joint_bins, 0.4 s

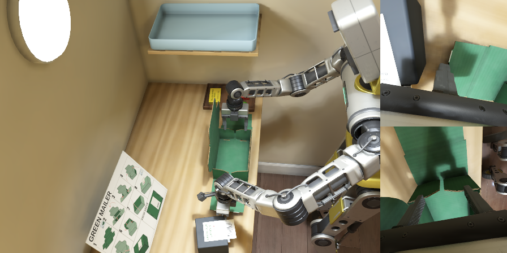R joints 36 15 -27 81 33 -105 117, 489 -160 87, 0 9 -100, -100 1 0, 79. L joints 74 38 -105 75 82 -58 40, 508 231 36, 7 -4 -100, -1 -100 4, 0. Torso joints 457. Base. Camera 374 1007 1421, 18 -65 -74, -98 -15 -11

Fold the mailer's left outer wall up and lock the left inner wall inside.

128 128 128 128 128 128 128 185 113 149 159 137 173 150 88 0 128 128 128 128
